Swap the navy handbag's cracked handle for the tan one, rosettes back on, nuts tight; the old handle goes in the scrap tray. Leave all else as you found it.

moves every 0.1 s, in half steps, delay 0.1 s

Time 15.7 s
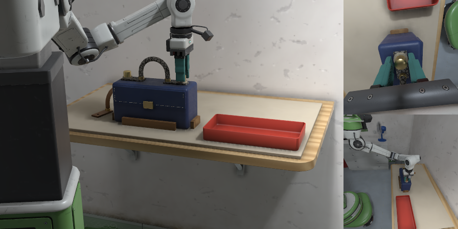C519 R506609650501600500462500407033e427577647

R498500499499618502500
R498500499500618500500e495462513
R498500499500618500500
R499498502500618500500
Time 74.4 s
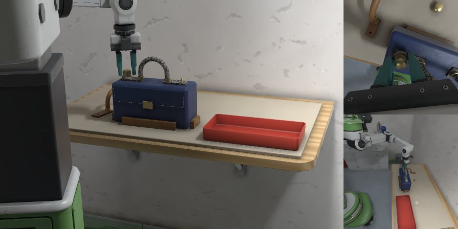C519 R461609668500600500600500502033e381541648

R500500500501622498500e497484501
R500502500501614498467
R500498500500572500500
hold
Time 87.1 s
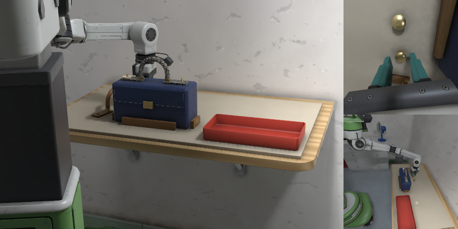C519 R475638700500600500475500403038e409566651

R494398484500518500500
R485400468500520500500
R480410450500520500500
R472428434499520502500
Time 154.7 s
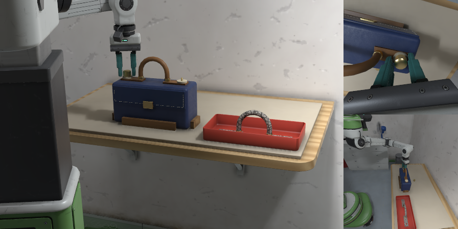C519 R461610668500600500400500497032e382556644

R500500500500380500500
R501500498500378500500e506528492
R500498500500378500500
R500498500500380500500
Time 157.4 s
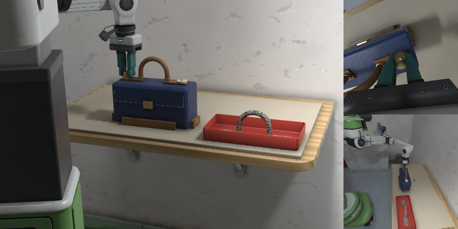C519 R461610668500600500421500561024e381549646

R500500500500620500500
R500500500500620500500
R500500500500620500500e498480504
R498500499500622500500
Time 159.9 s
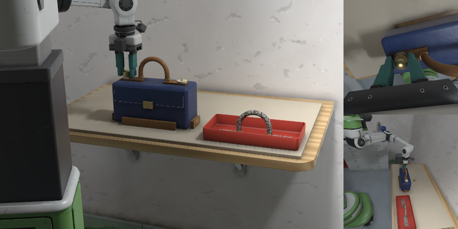C519 R461610668500600500595500469033e382539648

R500500500500388500500
R501498498500386500500
R501498498500386500500e499512497
R500500500500388500500
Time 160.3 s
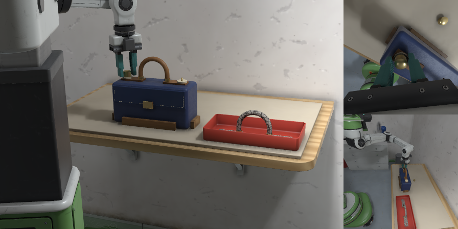C519 R461610668500600500587500550033e381542648

R500500500500388500500
R500500500500388500500e499512497
R500500500499388502500
R500498500499386502500
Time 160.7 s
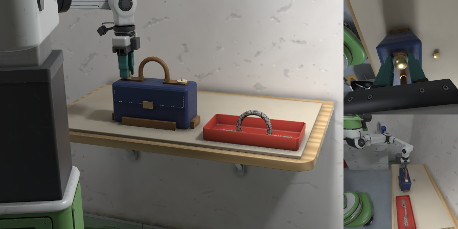C519 R461610668501600500532500595033e381545647

R501500498500394500500
R501500498500434500500e501510498
R500500500500476500500
R500498500500496500500
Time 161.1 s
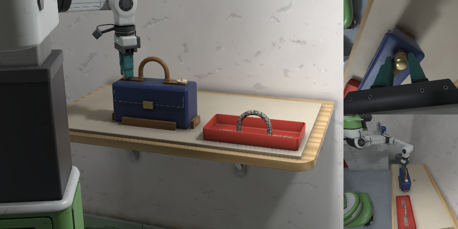C519 R461610668500600500462500593033e381548646

R500500500500500500467
hold
hold
hold
hold
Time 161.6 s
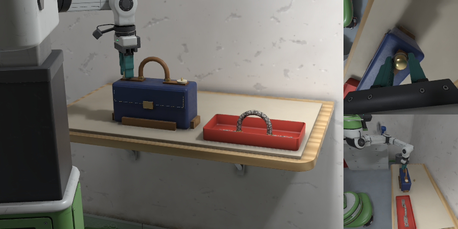C519 R461610668500600500462500592032e381548646

R500498500
hold
hold
R500498500500546500500
R500498500500592500500e500480504
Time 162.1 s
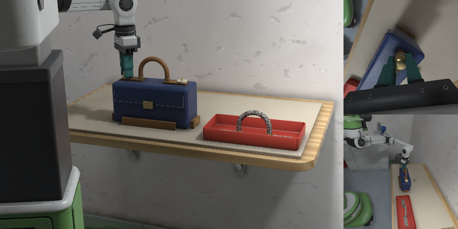C519 R461610668500600500462500593024e381548646

R500498500500610500500
R500498500500612500500
R500498500500614500500e503484503
R500498500500614500500
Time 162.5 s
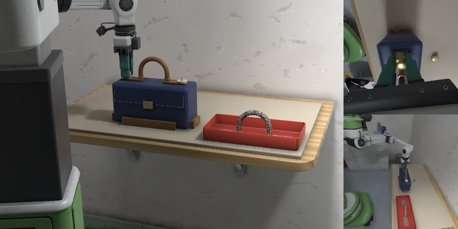C519 R461610668500600500534500594024e381545647

R500498500500612500500e503482503
R500498500500612500500
R500498500500614500500e501484503
R500498500500614500500
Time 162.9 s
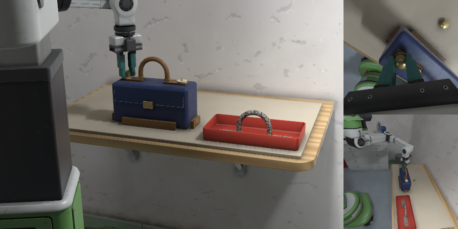C519 R461610668500600500592500538024e382541648

R500500500500612500500e501486503
R500500500500614500500
R500500500500616500500e499486502
R498500499500608500513
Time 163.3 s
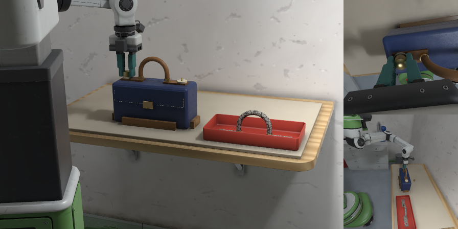C519 R461610668500600500591500458025e382539648

R499498497500568500500
R500498500500528500500
R500500500
R500500500
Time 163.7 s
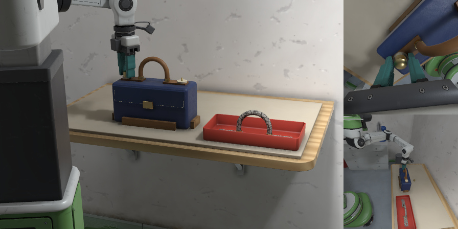C519 R461610668500600500558500419037e382537648

hold
hold
hold
R500478500
R500458500500494500500
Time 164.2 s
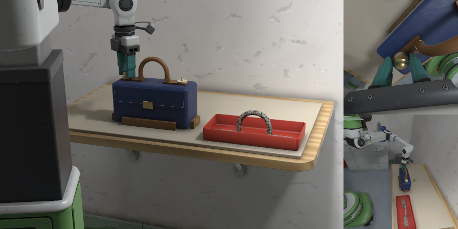C519 R461610668500600500558500419038e382537648

R502452501500464500500e497468501
R506458502500430500500e501472503
R510466507500406500500e507482505
R514474513500396500500e514490508
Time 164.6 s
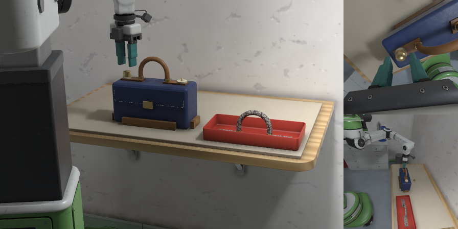C519 R462600668500600500582500443038e382532649

R521484518500392500500e519494510
R524494519500390500500e527500514
R527504523500390500500e529508513
R531510524500390500500e533512514
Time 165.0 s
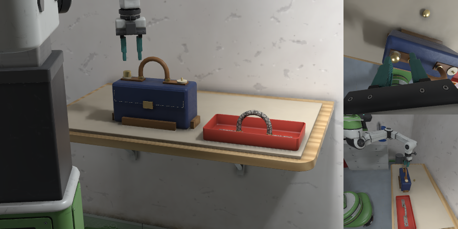C519 R466598672500600500598500520038e386531651

R534516528500390500500e539514515
R535522530500390500500e538516514
R537526531500390500500e544518514
R539528532500390500500e547524513
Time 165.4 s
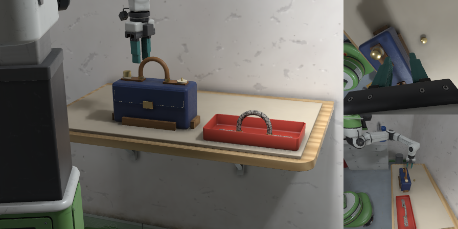C519 R473602678500600500553500585038e394533654

R541526532500390500500e543516512
R539532532500390500500
R535532530502390501500
R536528528502390501500e543520505
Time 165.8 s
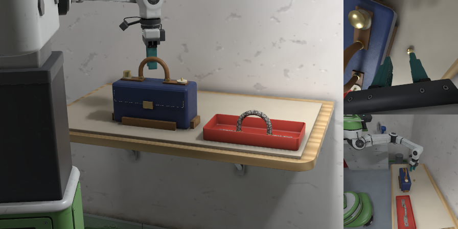C519 R482608685500600499475501597038e404538656

R533534525500390500500e542524503
R529538523501390498500e538522503
R524542521503390499500
R521542518502390501500
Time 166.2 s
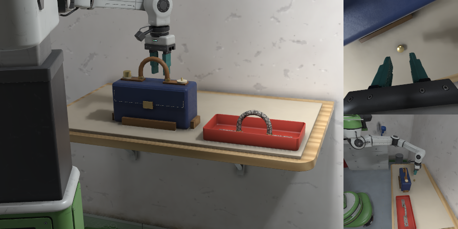C519 R488616691500600500413500548038e413543657

R518544514500390500500
R511550509500392500500e520532493
R505552504501394498500e513528495
R500552500500398500500e508530492
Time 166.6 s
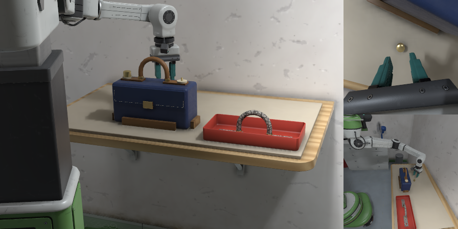C519 R491626693500600500404500471038e419551657

R500548500500412500500e508530492
R500538500500430500500e507524494
R500528500500456500500
R500522500502480501500
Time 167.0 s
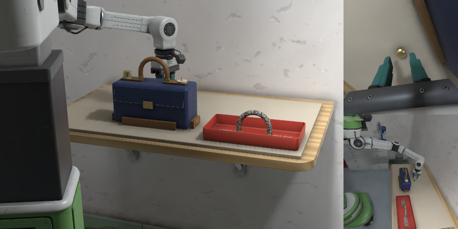C519 R491636693500600499437500422038e421556655

R501512498502494501500
hold
hold
R500512500e496516498
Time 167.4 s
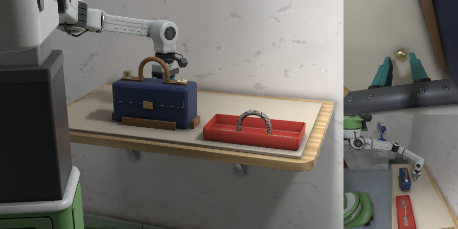C519 R491638693500600500441500419038e422558655

R499526502e499520497
R498532499
R500524500
R500522500
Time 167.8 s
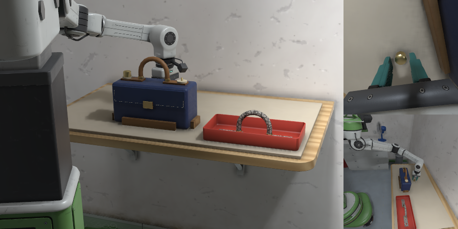C519 R491643693500600500441500419038e422561654

R500516500501500498462
R501508498
hold
hold
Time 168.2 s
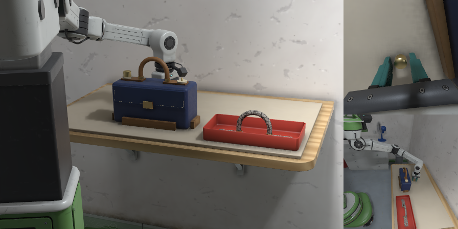C519 R491646693500600500441501419038e422564654

R500500500
hold
hold
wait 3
R500480500500498500500
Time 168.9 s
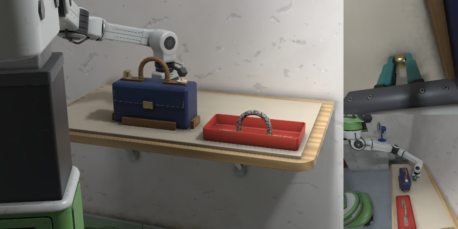C519 R491646693500600500441501419024e422564654

R500456500
R501428498500494500500
R501412494497492501500e484452513
R505400483497492501500e484446513
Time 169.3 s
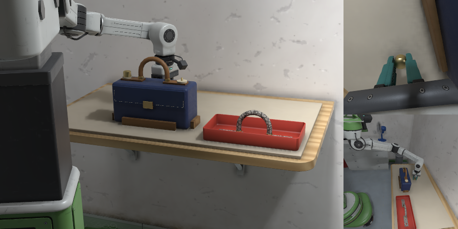C519 R491638693500600501443501418024e420560655

R511398470500492500500e482444512
R515406454500490500500
R517416440500490500500
R522428427500490500500
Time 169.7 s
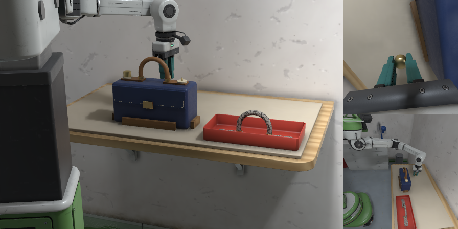C519 R493617687500600500449501414024e416549657

R526436418497490501500e505470504
R530442415497492501500e516470504
R529444412500492500500e520472504
R527448411500490500500e518478503
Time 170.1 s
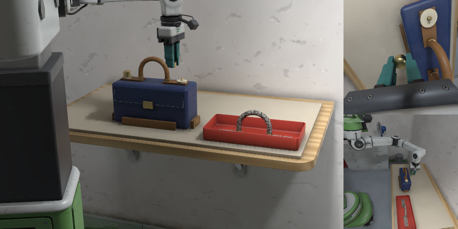C519 R498604673500600500454500411024e417542658

R527456416498490499500e527482503
R522480433497492501500
R516504452500494500500
R508520477500496500500
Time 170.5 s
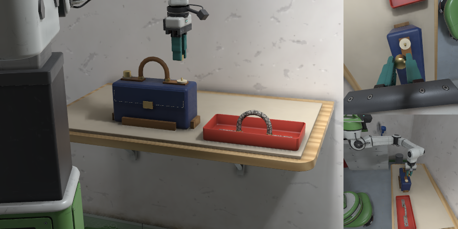C519 R504594653500600500461500408024e422538659

R503522493
R500514500
hold
hold
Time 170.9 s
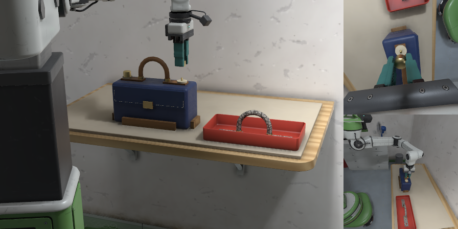C519 R505598650500600500463500407024e423541659

R500510500500488500500
R500522500500478500500
R498532499500480500500
R499536497500486500500e501514498
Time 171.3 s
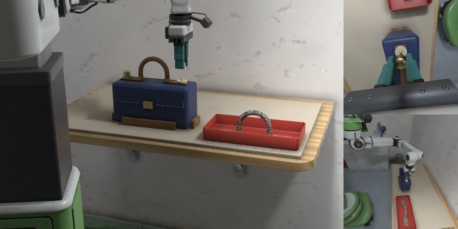C519 R505601650500600500470500405024e423543658

R501532498
R500524500
R500518500
R500514500
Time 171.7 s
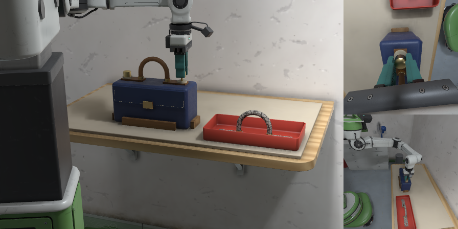C519 R505607650500600500476500403024e423546658

R500508500
hold
hold
R500504500500548500500
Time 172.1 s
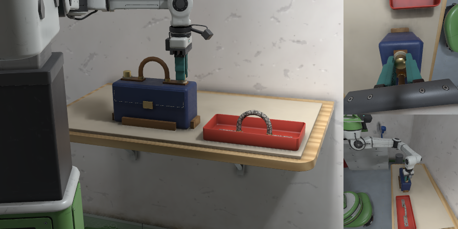C519 R505609650500600500476500403024e423547658

R500504500500598500500e499490502
R500504500500620500500
R500504500500624500500e499488502
R500504500500624500500
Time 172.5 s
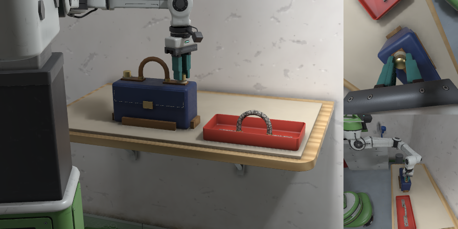C519 R505609650500600500428500431024e423545658

R500504500500624500500e499486502
R500504500500624500500
R500504500500624500500e502492501
R500504500500622500500e502492501
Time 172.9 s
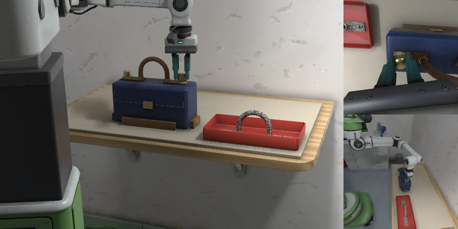C519 R505609650500600500401500513024e423542658

R500504500500622500500
R500504500500624500500e502492501
R500504500501624498500
R500504500501624498500e502488501
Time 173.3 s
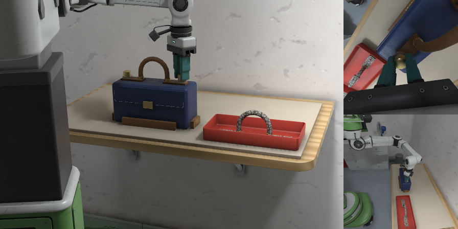C519 R505609650500600500458500591024e424541659

R500504500500624500500
R500504500500624500500
R500504500500622500500e502494501
R500504500500622500500
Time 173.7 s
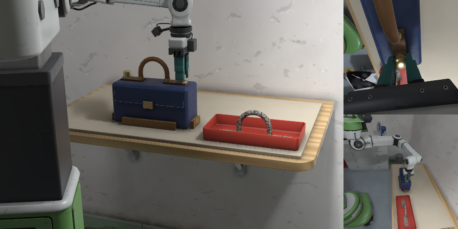C519 R505609650500600500545500589024e424539659

R500504500500624500500e500496500
R500504500500624500500
R500504500501624498500e500494500
R500504500501624498500
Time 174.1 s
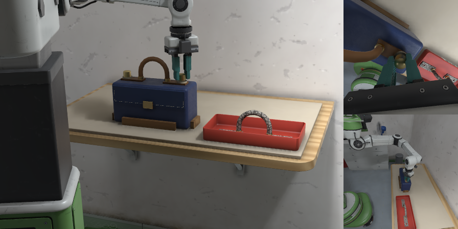C519 R505609650500600500598500520024e424538659

R500504500500622500500e497494501
R500504500500622500500
R500506500501624498500e500496500
R500506500501624498500
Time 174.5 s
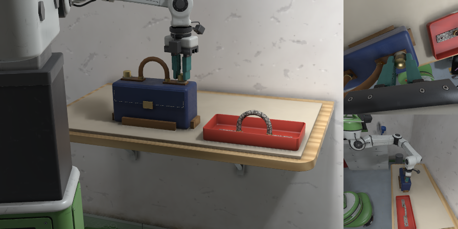C519 R505609650500600500584500446024e424536659

R500506500500616500510
R500506500500574500509e500502500
R500506500500528500500
R500504500
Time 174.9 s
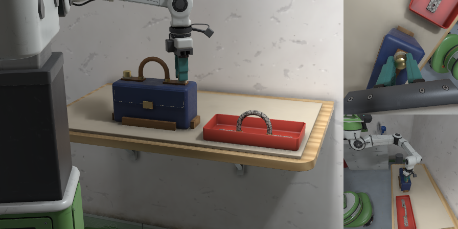C519 R505610650500600500522500403030e424536659

R500498500
hold
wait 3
R500498500500450500500
R500498500500402500500e500500500
